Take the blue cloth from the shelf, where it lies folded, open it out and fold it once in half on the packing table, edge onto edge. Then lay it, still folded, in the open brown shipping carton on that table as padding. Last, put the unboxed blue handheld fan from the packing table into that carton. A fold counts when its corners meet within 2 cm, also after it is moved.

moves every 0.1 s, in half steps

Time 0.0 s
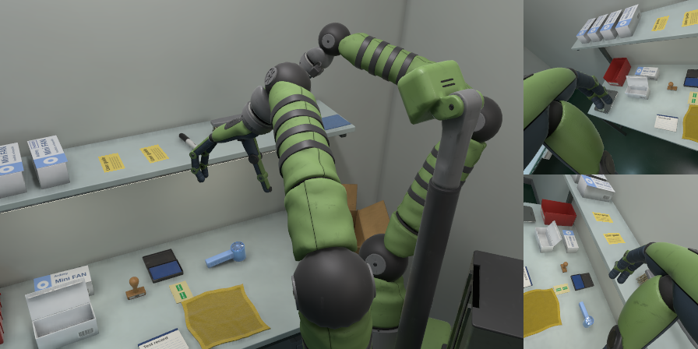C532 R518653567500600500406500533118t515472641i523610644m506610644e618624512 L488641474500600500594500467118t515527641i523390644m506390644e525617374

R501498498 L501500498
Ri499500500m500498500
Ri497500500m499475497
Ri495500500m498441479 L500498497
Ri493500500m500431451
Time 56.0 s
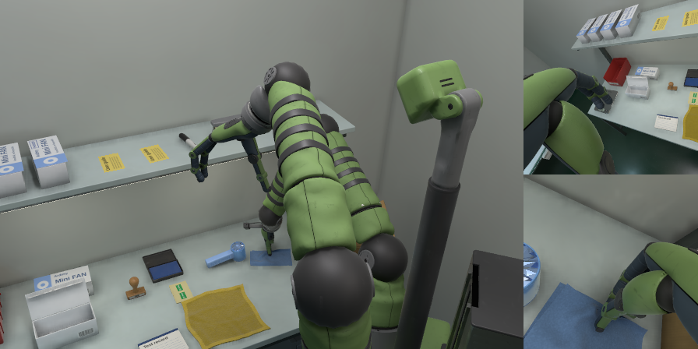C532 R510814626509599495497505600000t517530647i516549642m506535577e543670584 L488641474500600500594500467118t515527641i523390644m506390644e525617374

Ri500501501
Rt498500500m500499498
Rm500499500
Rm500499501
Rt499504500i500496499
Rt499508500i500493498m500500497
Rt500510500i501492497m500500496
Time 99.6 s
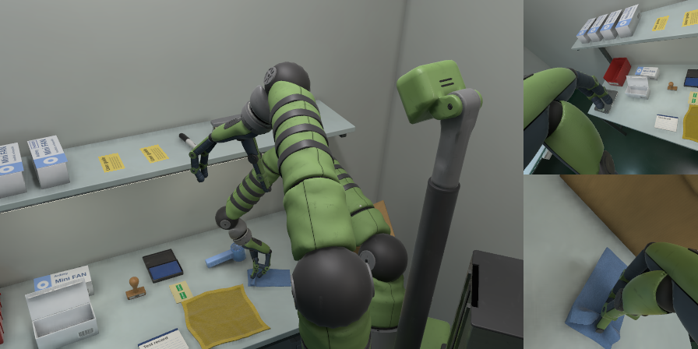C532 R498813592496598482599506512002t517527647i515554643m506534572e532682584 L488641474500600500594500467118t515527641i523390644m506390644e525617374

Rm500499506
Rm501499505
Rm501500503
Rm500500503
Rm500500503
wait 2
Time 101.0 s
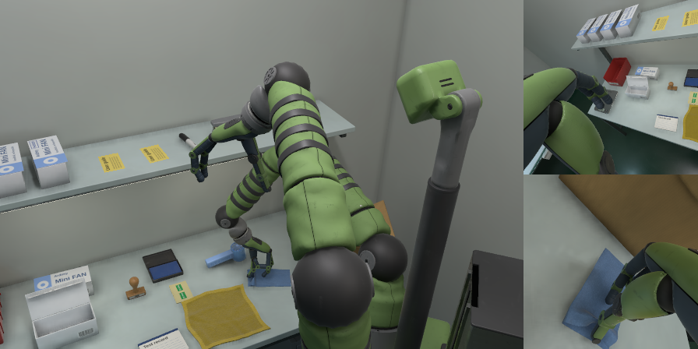C532 R499811592496598482599506512017t517517647i515566644m506533579e532681584 L488641474500600500594500467118t515527641i523390644m506390644e525617374

R501480498
Rt499499499m500501502
hold
R501496498
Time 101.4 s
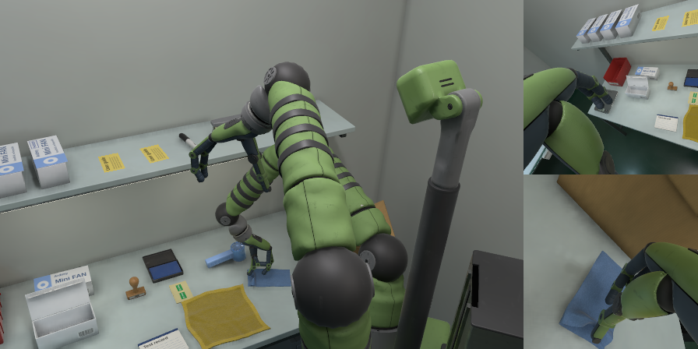C532 R499809592496598482599506512017t517518647i515566644m506534580e533679583 L488641474500600500594500467118t515527641i523390644m506390644e525617374

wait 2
Rt498500500i500498500m501500501
Rt498504500i500496499m501500499
Rt498502500i500497500m501500501
Ri500498499m500500501
Rt499503499i500497499m500500499
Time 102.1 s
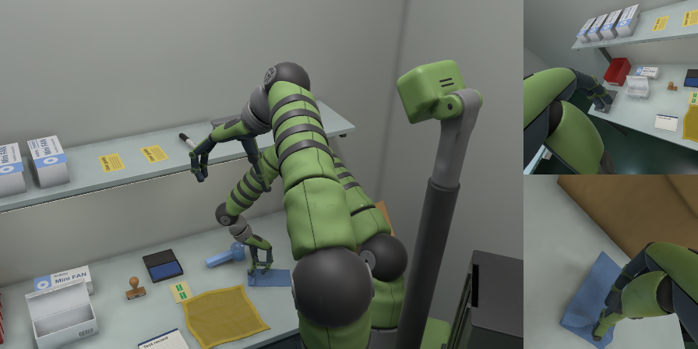C532 R499809592496598482599506512013t517520647i515562643m506534580e533679583 L488641474500600500594500467118t515527641i523390644m506390644e525617374

Rt499501499i500499500m500500502
R500500497t499503500i500497500m500500499
R496506495501500498500t498498499i499500501m500499503
R495512494
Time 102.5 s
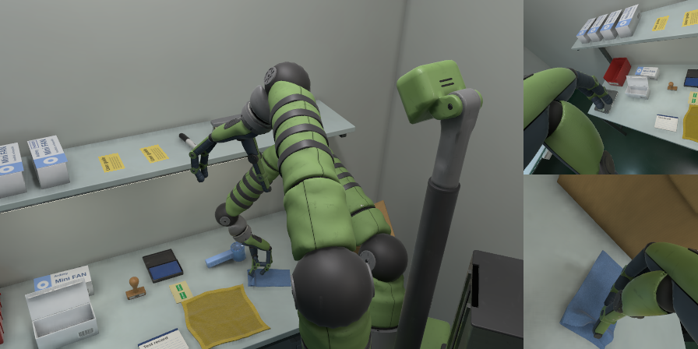C532 R498810592497598482599505512009t517523647i515560644m506534580e532679583 L488641474500600500594500467118t515527641i523390644m506390644e525617374

R496514492501500496500i500501500
R496512495m500500502
hold
hold
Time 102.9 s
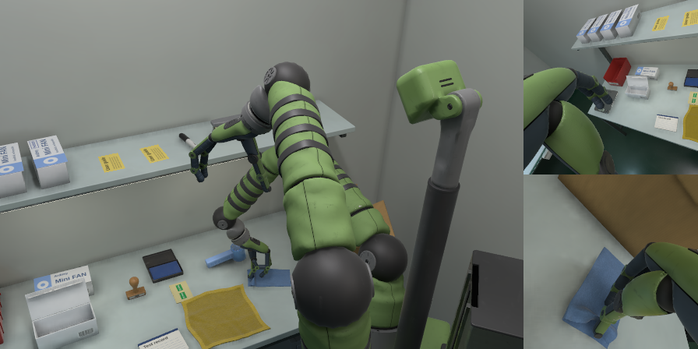C532 R498812591498598482599504512009t517523647i515561644m506534581e530682583 L488641474500600500594500467118t515527641i523390644m506390644e525617374

hold
Rt499497498
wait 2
R500502497
R500504497
R500508497
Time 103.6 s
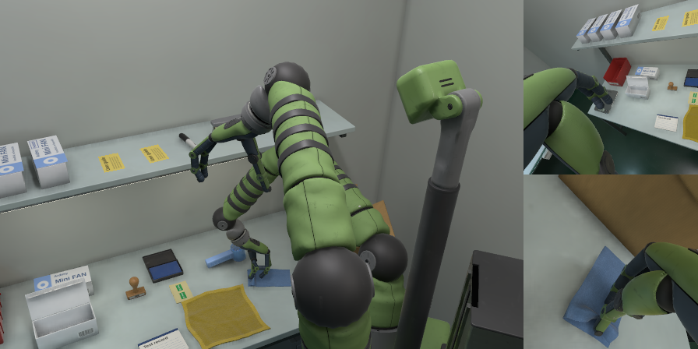C532 R498813591498598482599504512007t517526646i515561644m506534581e530682583 L488641474500600500594500467118t515527641i523390644m506390644e525617374

R501508498
R501510498
R501508498
R501510498t499495499
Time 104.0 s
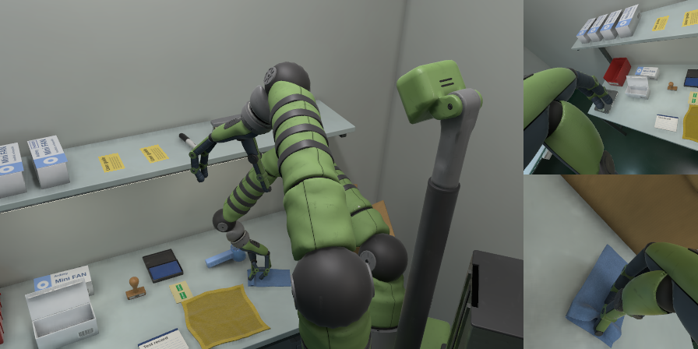C532 R497814591498598482599504512007t517526646i515561644m506534581e529684583 L488641474500600500594500467118t515527641i523390644m506390644e525617374

R501498498t498494499
Rt498493499m500499500
Rt498493499
Rt498493499
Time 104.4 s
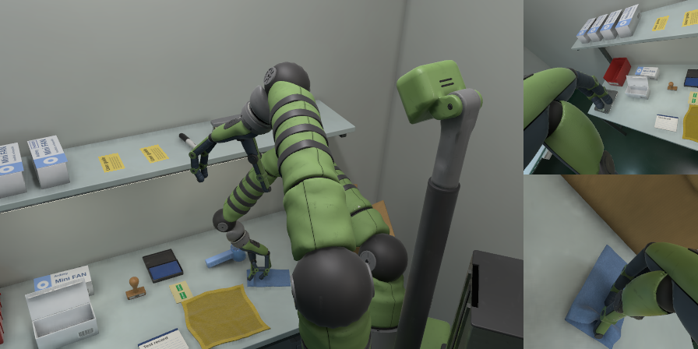C532 R497814591498598482599504512010t516523647i515561643m506534581e529683583 L488641474500600500594500467118t515527641i523390644m506390644e525617374

Rt498494500
Rt498494500
Rt498496500
Rt499501500i500499500m501501500
Rt500507501i500496499m501501498
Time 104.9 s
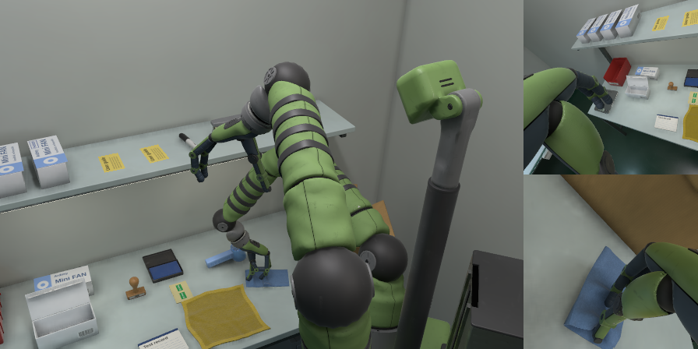C532 R497814591498598482599504512013t515518647i515561643m506533581e529683583 L488641474500600500594500467118t515527641i523390644m506390644e525617374

Rt500511501i500492498m501500496
R502498497t500511500i501492497
Rt499509500i500494498m500500496
Rt499507499i500496499m500500496
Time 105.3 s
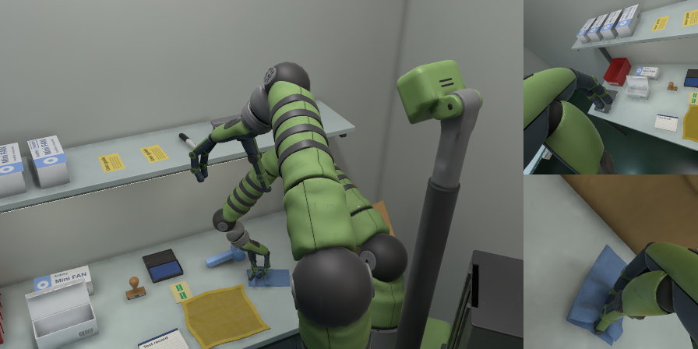C532 R497814591498598482599504512000t517528647i516553641m507533579e529683583 L488641474500600500594500467118t515527641i523390644m506390644e525617374

R501498498t498500499i499502503m500500502
Rt499501499i500502503m500500503
Rt499503499i500500502
Ri500496500
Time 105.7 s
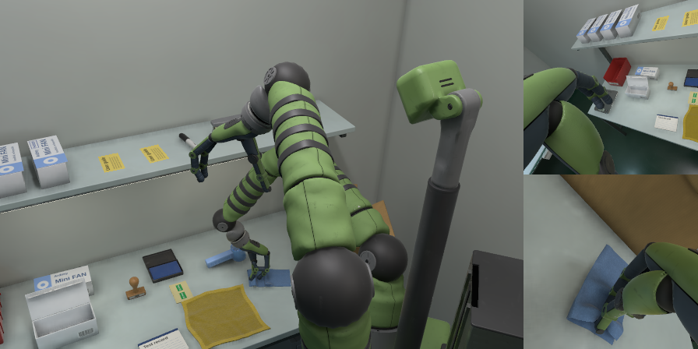C532 R497814591498598482599504512001t516529646i516554644m506534580e529683583 L488641474500600500594500467118t515527641i523390644m506390644e525617374

Rt499505499i500495500
Rt499505499i500495500
Rt499505499i500495500
Rt498505499i499495500
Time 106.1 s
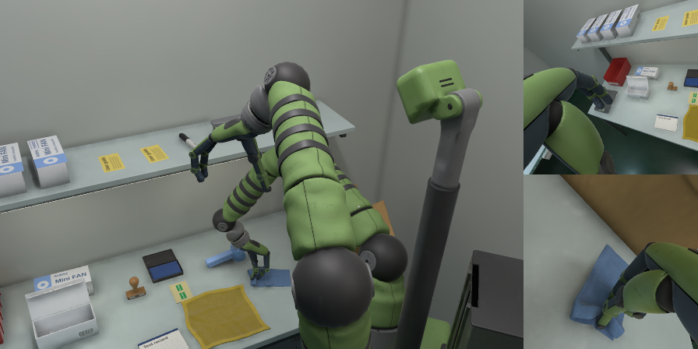C532 R497814591498598482599504512000t517534646i515550644m506534580e529683583 L488641474500600500594500467118t515527641i523390644m506390644e525617374

Rt498505499i499494499
Rt498501500i500497499
Rt499506500i501492497m500499499
Rt499510499i502489495m500500496
Rt499512499i502488495
Rm500500496
R501488498m500500496
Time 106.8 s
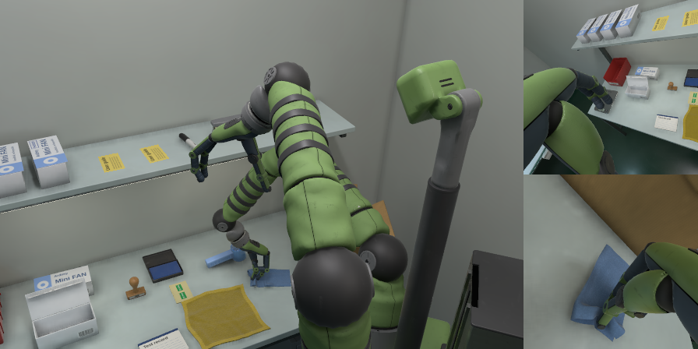C532 R497814591498598482599504512000t516534646i515549645m506535579e529683583 L488641474500600500594500467118t515527641i523390644m506390644e525617374

R504470498
R506456499m500500496
R507450498
R506458499
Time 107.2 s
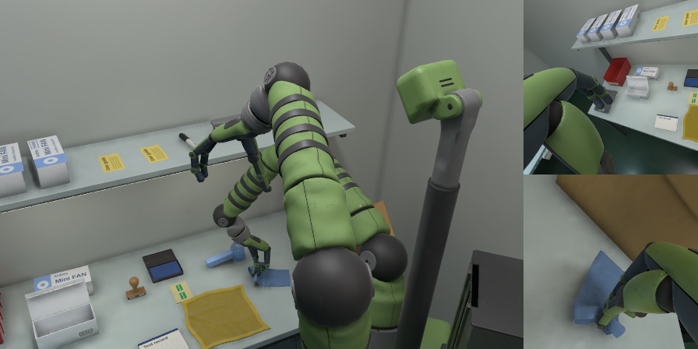C532 R498808591498598482599504512000t516534646i515549645m506535577e531679582 L488641474500600500594500467118t515527641i523390644m506390644e525617374

R504472498m501500496
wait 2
Rm500500496
hold
R502496497
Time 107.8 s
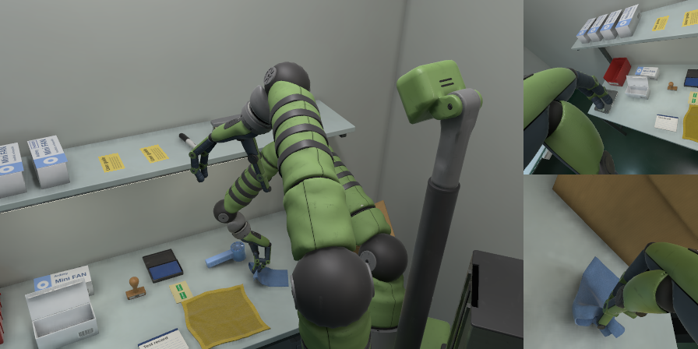C532 R499805591498598482599504512000t516534646i515549645m507535576e532676581 L488641474500600500594500467118t515527641i523390644m506390644e525617374

R506478492502496504500m500500496
R511454488504490508500e530450490
R518424483508484513500e547420480
R524404478508480516500m500500496
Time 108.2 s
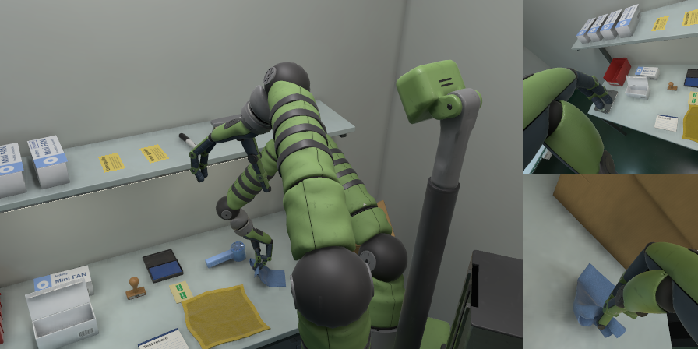C532 R500799590495599484598507516000t516534646i515549645m506535575e536669580 L488641474500600500594500467118t515527641i523390644m506390644e525617374

R528392476507476518500
R526386475507472518500
R525382474506470515500m500500496
R522376471506466512500
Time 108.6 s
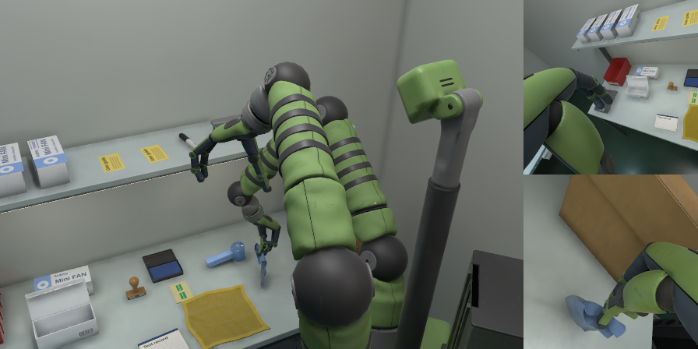C532 R504780586487598487593516532000t516534646i515549645m506535574e548650571 L488641474500600500594500467118t515527641i523390644m506390644e525617374

R520370470504462508500e583408429
R518366469502458507500m500500496
R517366470504456505500
R517364470504456505500
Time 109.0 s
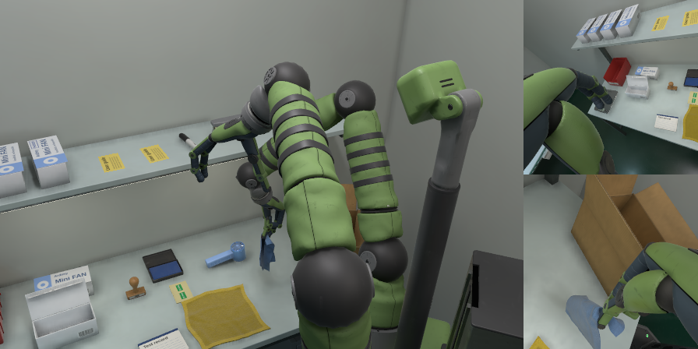C532 R507758581486598486582520553000t516534646i515549645m506535573e562634558 L488641474500600500594500467118t515527641i523390644m506390644e525617374

R516364469504456505500m501500496
R517364468504456505500
R520366470504456505500
R525368474502456504500
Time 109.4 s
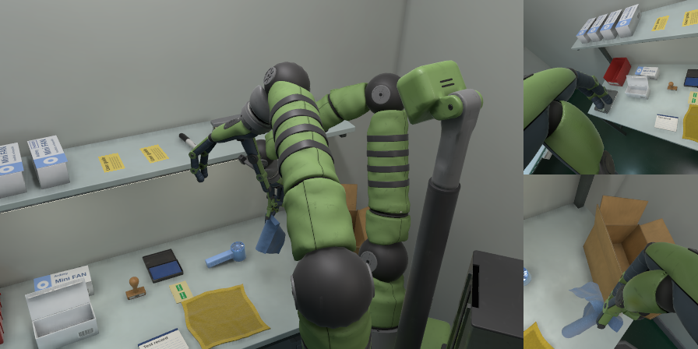C532 R509735576486598485565521573000t516534646i515549645m507535572e578623541 L488641474500600500594500467118t515527641i523390644m506390644e525617374

R541376485502454504500t499512499m500500496
R558388499499454504500
R582410517498454503500
R602432534496456502500
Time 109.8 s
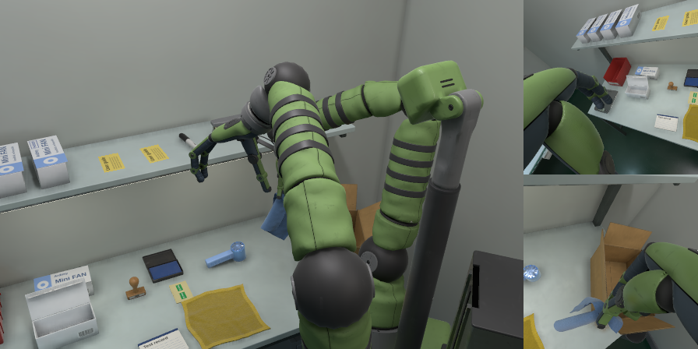C532 R518716576488598481542522588000t516534646i515549645m506535571e594619523 L488641474500600500594500467118t515527641i523390644m506390644e525617374

R615456546494462501500m500500496
R621474555496466499500
R623484559496468499500
R625490560494468498500m501501497
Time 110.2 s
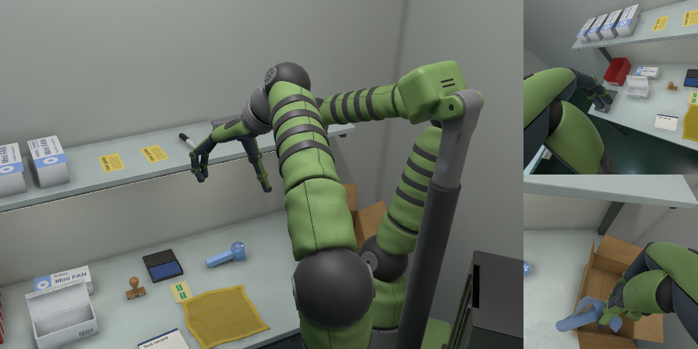C532 R538710584493597476523525594000t516534646i515549645m506535569e606620512 L488641474500600500594500467118t515527641i523390644m506390644e525617374

R624496558494470498500
R619508554494470498500
R605534543494474498500m500501497
R587562530495478496500
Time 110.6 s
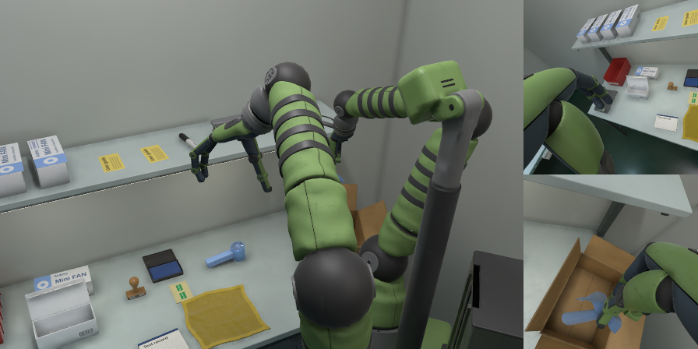C532 R559711594497596471506529596000t516535646i515549645m507535569e612621510 L488641474500600500594500467118t515527641i523390644m506390644e525617374

R559588511495486496500
R532602497495492496500
R514610485495496496500
R504610481495498496500
